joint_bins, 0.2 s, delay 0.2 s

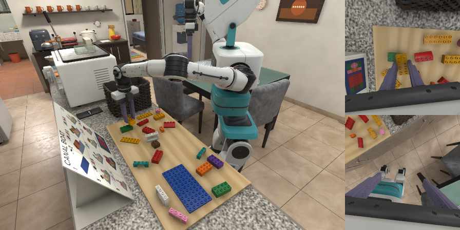R joints 150 37 -100 110 -36 99 -106, 275 -130 333, 0 0 -100, 0 -100 0, 128. L joints 111 25 -123 66 117 -77 -9, 584 217 78, 1 0 -100, -66 -75 -1, 30. Torso joints 398. Base. Camera 275 1017 601, 9 -85 -52, -100 -8 -3

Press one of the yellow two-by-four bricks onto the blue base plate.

128 129 128 129 128 128 128 255 139 160 125 160 116 126 160 1 129 128 128 128
